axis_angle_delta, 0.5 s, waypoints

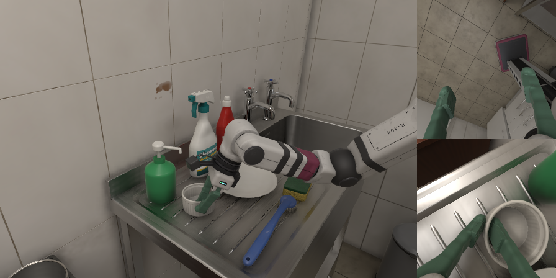R 550 -367 38, 43 0 -90, 0 -100 0, 5. L 271 287 371, 0 0 -100, 0 -100 0, 100. Camera 594 198 499, -9 -89 -44, -99 10 1

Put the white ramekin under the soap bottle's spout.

right position: 0.0 -0.1 2.1; rotation: -0.61 0.11 0.79 0.6; gripper: 0.0
left position: -0.1 0.1 0.0
